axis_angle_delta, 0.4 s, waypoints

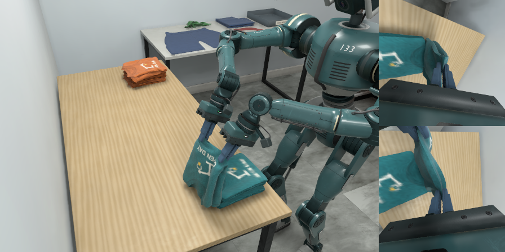R 631 -29 1000, 49 10 -87, 87 -10 48, 6. L 632 94 1001, 47 -11 -87, 87 -6 48, 6. Base. Camera 1067 661 1619, -40 -72 -57, -87 48 0

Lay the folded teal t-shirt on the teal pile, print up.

right position: -12.4 0.5 -8.7; rotation: -0.05 -0.99 -0.11 6.4; gripper: 0.0
left position: -12.5 0.5 -8.7; rotation: -0.06 -0.99 0.16 6.4; gripper: 0.1
